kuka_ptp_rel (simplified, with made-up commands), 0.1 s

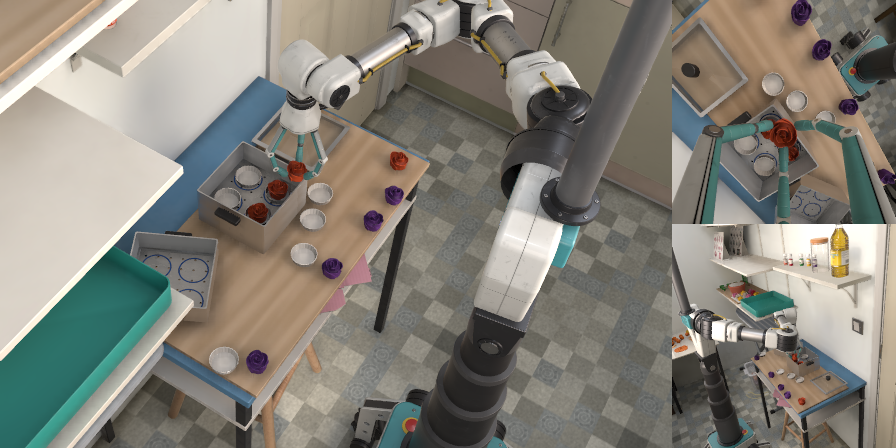R joints 74 56 -85 121 78 -87 -42, 495 -230 167, -1 1 -100, -27 96 1, 37, tips 0 -26 200, 21 12 199, -23 12 199. Torso joints 439. Base. Camera 53 949 1640, 17 -58 -79, -92 -38 8

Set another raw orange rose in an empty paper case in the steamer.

PTP_REL {A1 0.38, A2 -2.05, A3 -0.29, A4 -4.57, A5 0.18, A6 0.57, A7 -6.20}
GRIP(22.5)
